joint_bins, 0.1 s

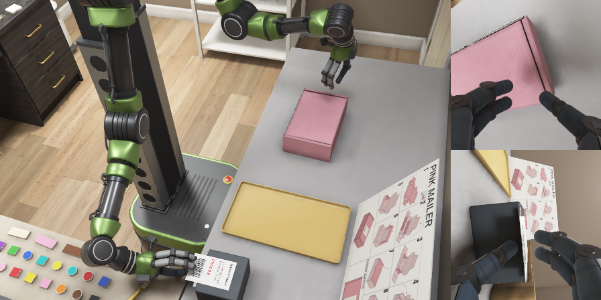R joints 80 12 62 50 -86 -107, 370 -584 78, 95 30 0, 0 0 100, 19, tips 0 -18 145, 12 19 146, -12 18 147. L joints -11 21 89 -25 -100 -115, 584 140 146, -12 -21 -97, 46 85 -24, 32, tips 0 25 145, 12 -24 146, -12 -24 146. Torso joints 694. Base. Camera 715 -1003 1096, -29 60 -75, 93 35 -9

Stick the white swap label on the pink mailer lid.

128 128 128 128 128 128 22 128 129 128 128 127 128 128 126 128 128 128 128 128 128 128 64 128 128 128 128 128 128 128 128 128 128 128 128 128
